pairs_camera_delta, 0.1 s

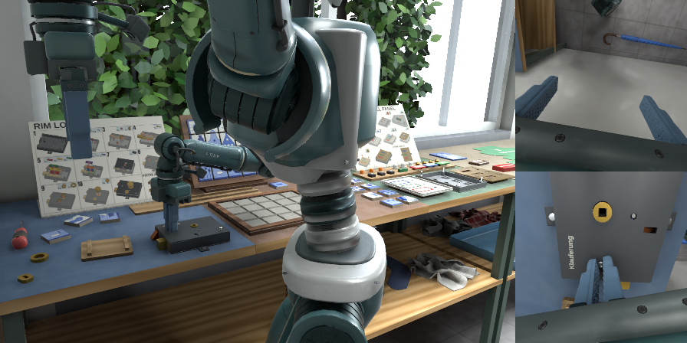R -222 140 1082, -3 97 25, 72 20 -67, 8. L -219 -40 513, -1 97 25, 43 23 -87, 110. Base. Camera 452, 2 -97 -25

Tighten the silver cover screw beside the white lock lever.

R: position x=+2 y=+2 z=+1 rotation rx=+0.0 ry=-2.5 rz=-1.1 grip=-8 | L: position x=+0 y=+0 z=+0 | base forward=+0 left=+0 turn_left=+0.0
